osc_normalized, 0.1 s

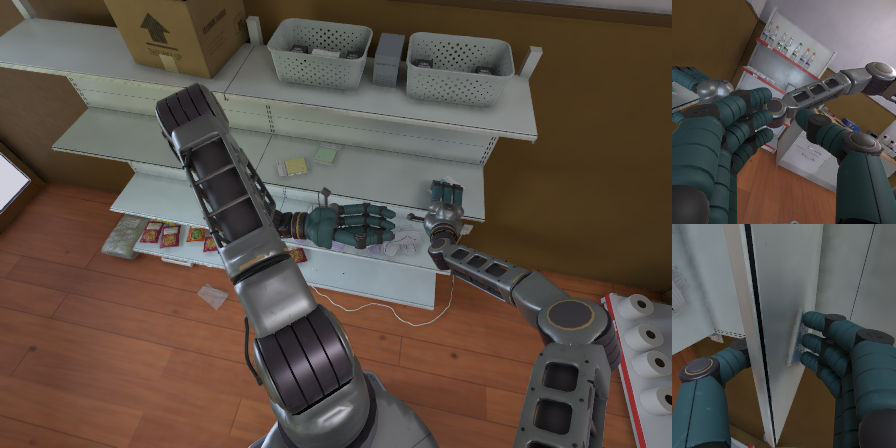R 773 553 -11, 65 65 -38, 27 27 92, 56, tips 0 -43 232, 37 40 234, 0 41 235, -37 41 235. L 411 456 189, 78 -62 10, -57 -63 52, 36, tips 0 33 231, 37 -30 234, 0 -31 234, -37 -30 234. Camera 11 68 1025, 29 48 -83, 86 -51 0

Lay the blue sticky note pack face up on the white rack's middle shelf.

[0.001, 0.001, 0.004, 0.000, 0.000, 0.000, 0.44, 0.000, -0.015, -0.002, 0.000, 0.017, 0.001, 0.000, 0.017, -0.001, 0.000, 0.020, -0.002, 0.000, 0.000, 0.000, 0.000, 0.000, 0.000, 0.64, 0.000, 0.000, 0.000, 0.000, 0.000, 0.000, 0.000, 0.000, 0.000, 0.000, 0.000, 0.000]
